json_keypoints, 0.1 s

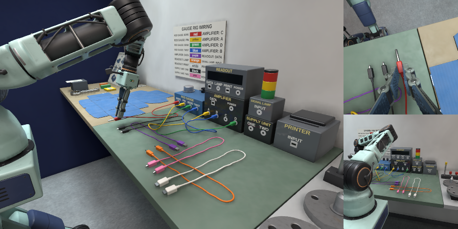R 423 283 60, -34 0 -94, -1 100 1, 12. Base. Camera 131 -537 355, 54 77 -35, 81 -58 -3
{"arm": {"points": [463.3, 282.7, 172.9, 422.7, 267.2, 60.0, 422.4, 299.0, 60.2]}, "base": [0.0, 0.0, 0.000]}

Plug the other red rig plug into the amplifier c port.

{"arm": {"points": [464.4, 282.9, 176.2, 423.5, 273.3, 63.4, 423.3, 293.3, 63.5]}}
